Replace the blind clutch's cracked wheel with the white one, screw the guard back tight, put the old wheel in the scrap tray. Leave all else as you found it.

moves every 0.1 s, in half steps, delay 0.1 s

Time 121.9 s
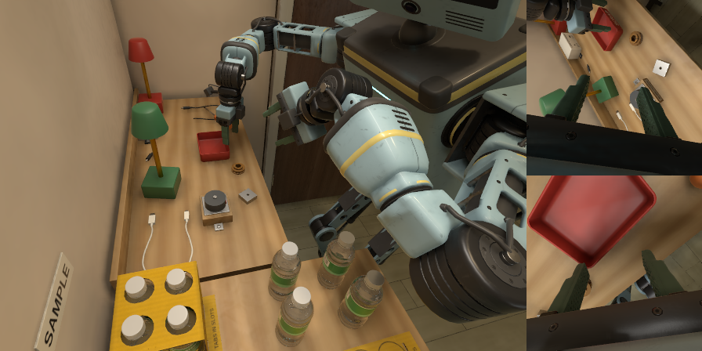C543 R483645449501600499529500596067e506581522 L512594391454570554546571446060e564574291

R529516412501472503500
R521514433501478503500
R511510463500486500500
hold
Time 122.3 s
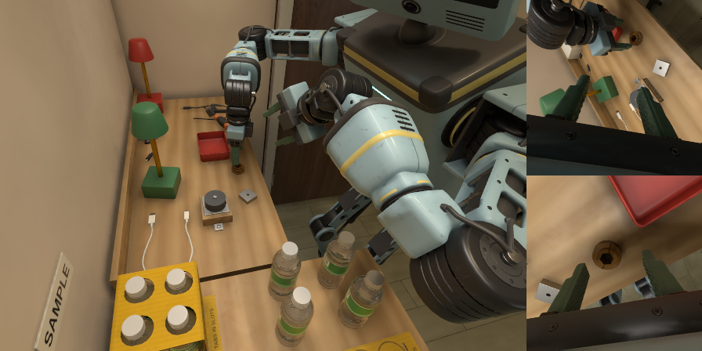C543 R490648428500600501506499600067e497585504 L512594391454570554546571446060e564574291

hold
hold
R501514498
R501530498
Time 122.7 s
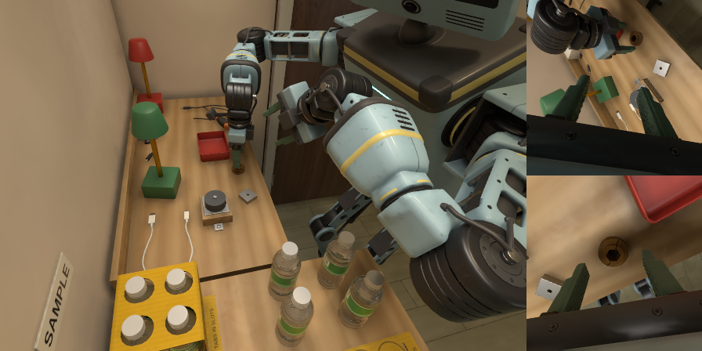C543 R490649428500600500505500600067e497585504 L512594391454570554545571446060e564574291

R500540500
R500540500
R502532501
R500520500
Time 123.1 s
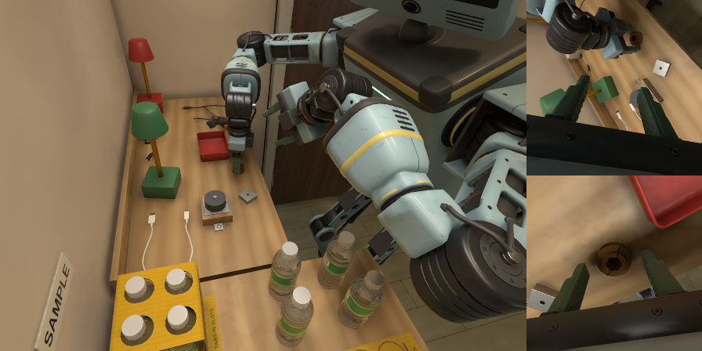C543 R490657428500600500505500600067e497589503 L512594391454570554546571446060e564574291

hold
R500502500
hold
hold
R500500500500502500496
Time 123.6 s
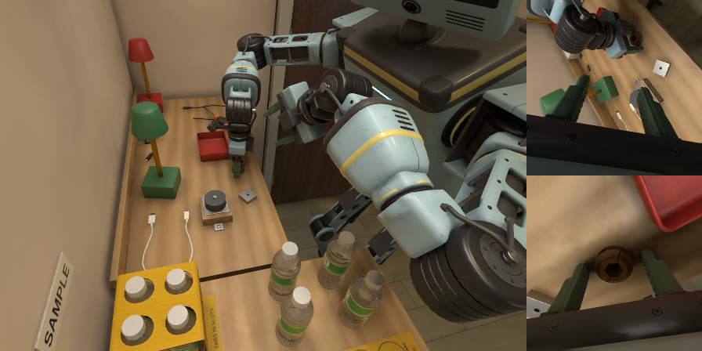C543 R490659428500600500505500600067e497590503 L512594391454570554546571446060e564574291

hold
R500500500500500500496
hold
R500500500500500500496
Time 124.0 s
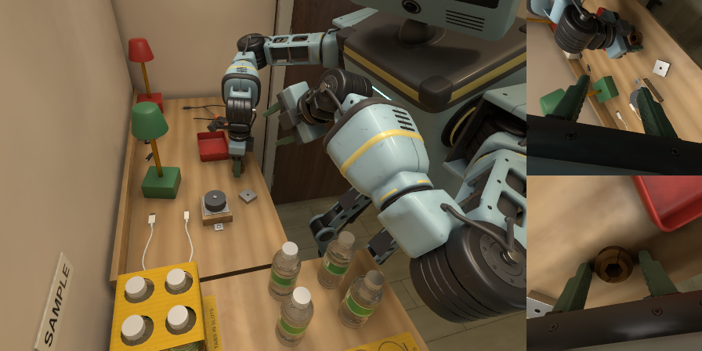C543 R490659428500600500506500600059e497590503 L512594391454570554546571446060e564574291

hold
R500500500500500500496
hold
R500500500500500500496
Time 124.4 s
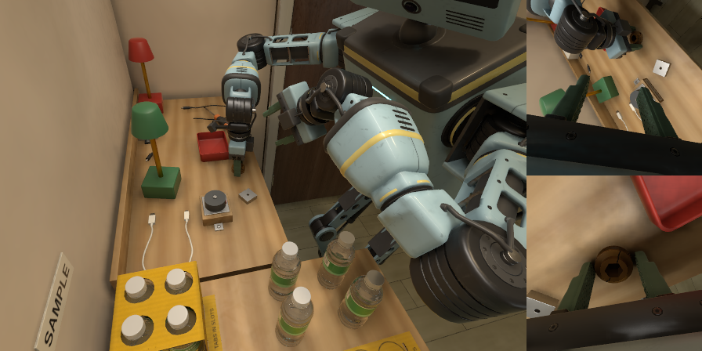C543 R490659428500600500506500600051e497590503 L512594391454570554546571446060e564574291

hold
R500500500500500500496
hold
R500500500500500500496
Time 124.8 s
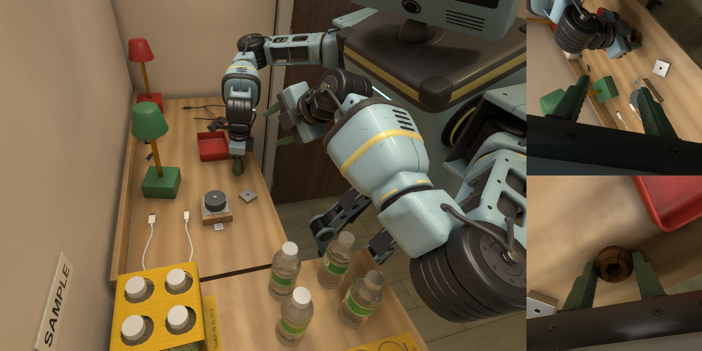C543 R490659428500600500506500600043e497590503 L512594391454570554546571446060e564574291

hold
R500500500500500500496
hold
hold
R500500500500500500505
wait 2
R496484503
R494464508
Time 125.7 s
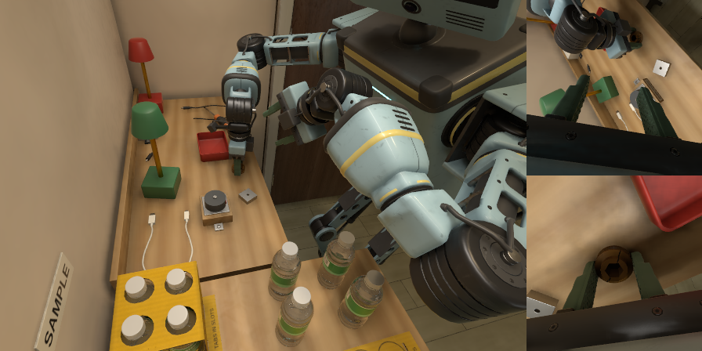C543 R490659428500600500506500600043e497589504 L512594391454570555546571446060e564574291

R482446520500498500500
R467436535500496500500
R449442555
R435458571500496500500e520468550
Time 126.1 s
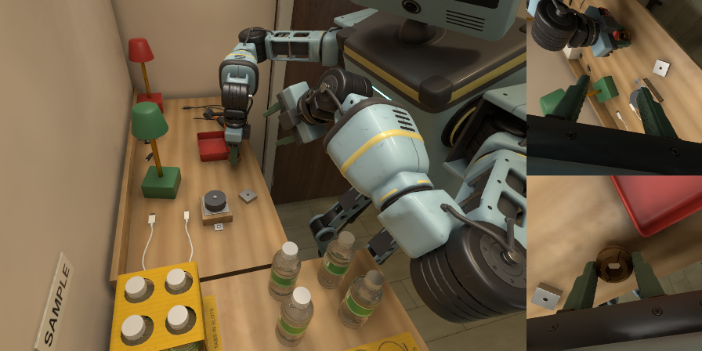C543 R486648432500600500504500600043e498585508 L512594391454570555545571446060e564574291

R428478576e523478549
R429496574500496500500e521490539
R441514563e515498525
R458522546
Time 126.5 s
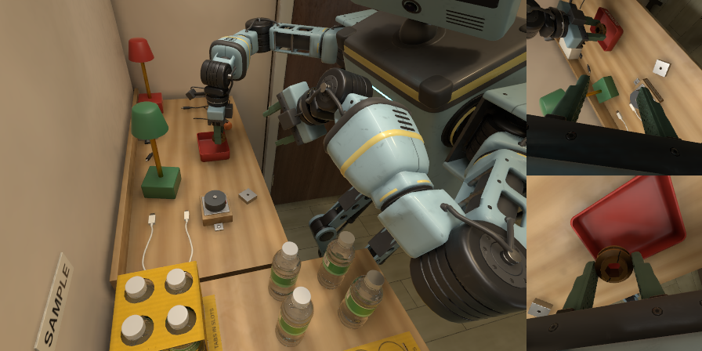C543 R469643450500600500502500600043e503580519 L512594391454570555546571446060e564574291

R479516525
hold
hold
R501500498500498500500
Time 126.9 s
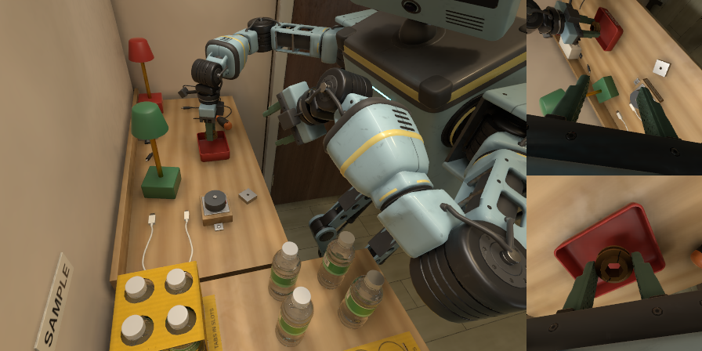C543 R465646454500600500501500600043e504580520 L512594391454570554546571446060e564574291

hold
hold
R502518496
R503536493
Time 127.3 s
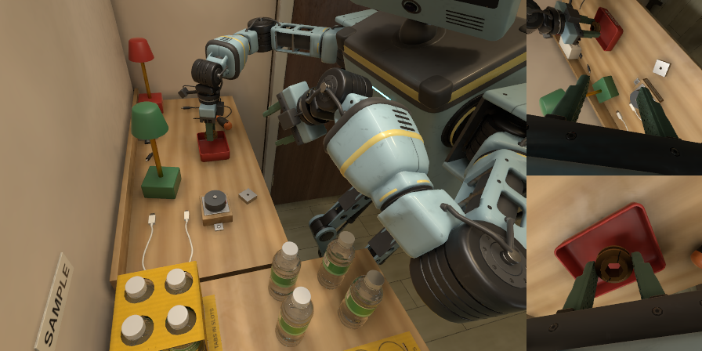C543 R465646454500600500501500600043e504580520 L512594391454570554546571446060e564574291

R505548494
R503548495
R501538498
R501524498
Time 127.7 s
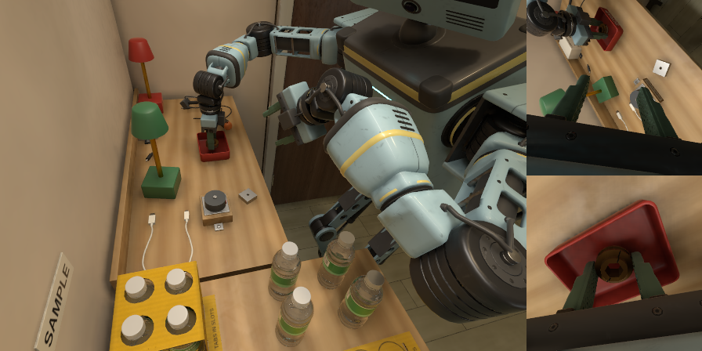C543 R466656453500600500501500600043e504585518 L512594391454570554546571446060e564574291

R500512500
hold
hold
R500502500500500500515
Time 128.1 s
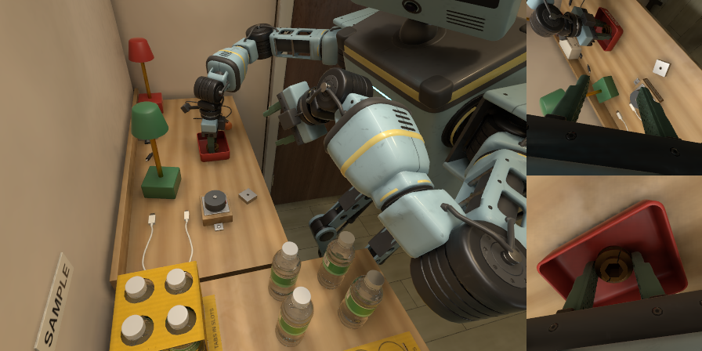C543 R466658453500600500501500600043e504586518 L512594391454570555545571446060e564574291

hold
hold
hold
R500496500
R500482500
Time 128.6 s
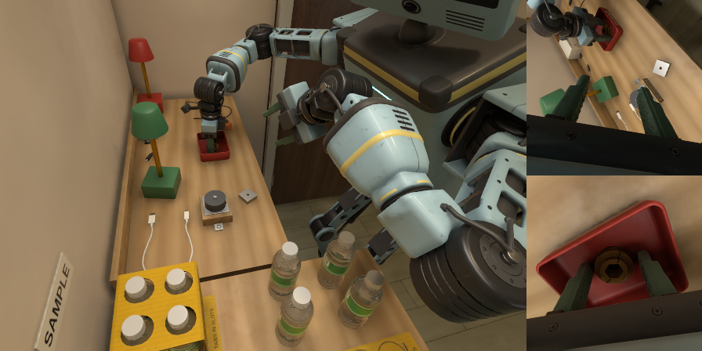C543 R466658453500600500501500600058e504586518 L512594391454570555546571446060e564574291

R500464500500500500505
R500442500
R500424500500500500517
R499408502
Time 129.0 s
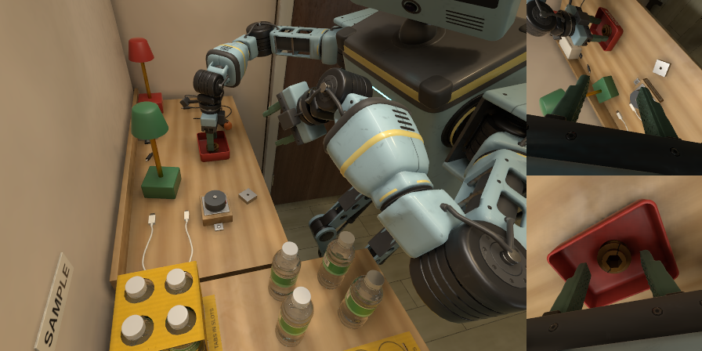C543 R466648453500600500500500600069e504581520 L512594391454570555546571446060e564574291

R502402501500500500514e501460507
R502414501e499462502
R500432500
R500462500
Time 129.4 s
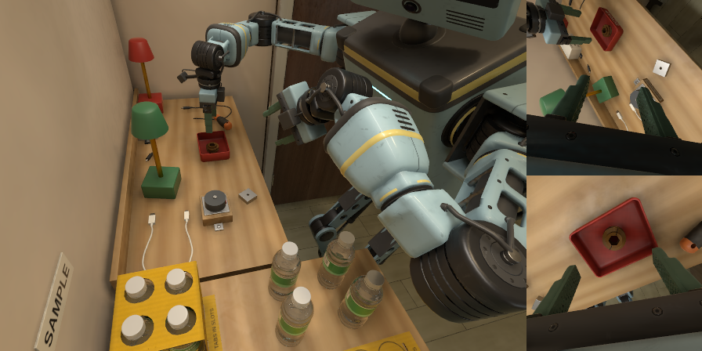C543 R466629453499600500501500600090e504574521 L512594391454570555545571446060e564574291

hold
hold
hold
hold
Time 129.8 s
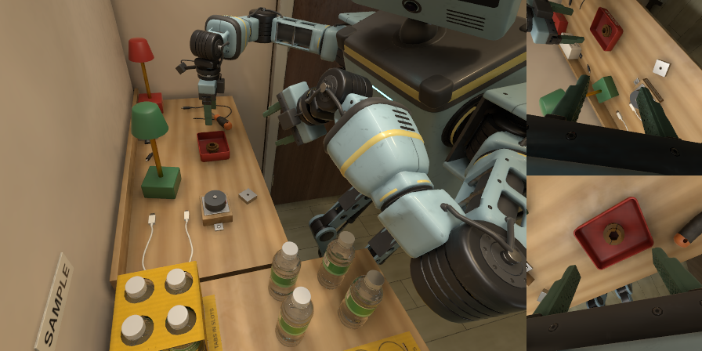C543 R466626453500600500501500600090e504573521 L512594391454570555546571446060e564574291

hold
hold
hold
hold
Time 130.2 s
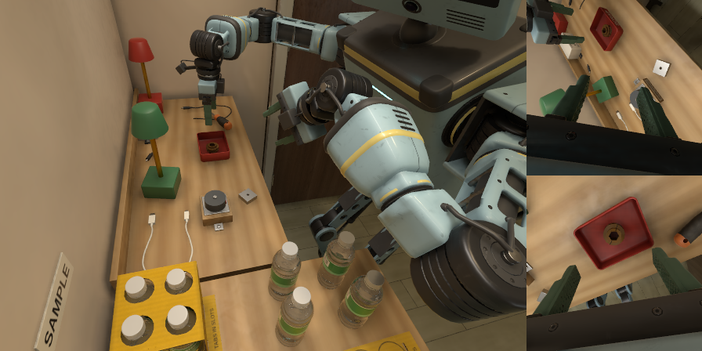C543 R466626453500600500501500600090e504574520 L512594391454570554546571446060e564574291

hold
hold
hold
hold
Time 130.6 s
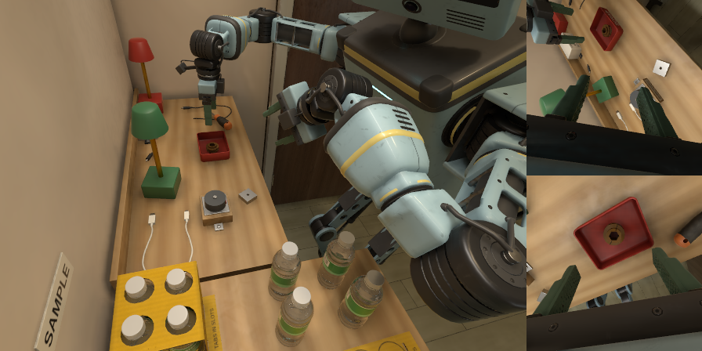C543 R466626453500600500501500600090e504574520 L512594391454570554546571446060e564574291

done
